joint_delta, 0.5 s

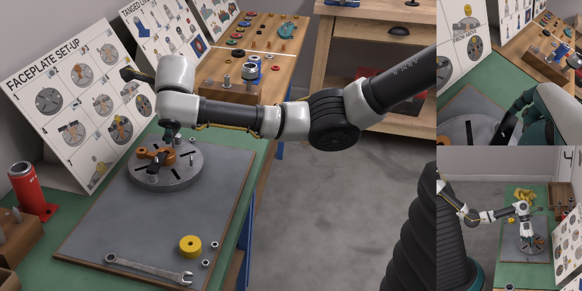R joints 30 26 69 -16 -98 98, 473 -549 100, 14 -5 -99, -35 -94 0, 45, tips 15 4 124, 15 84 126, 6 45 62, -10 43 56, -22 41 51. Torso joints 428. Base. Camera 520 268 633, -15 -80 -58, -98 19 0

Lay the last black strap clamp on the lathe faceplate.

R495496487498517509485t501517499i501482499m500500500r500500500l501499500 B500500500
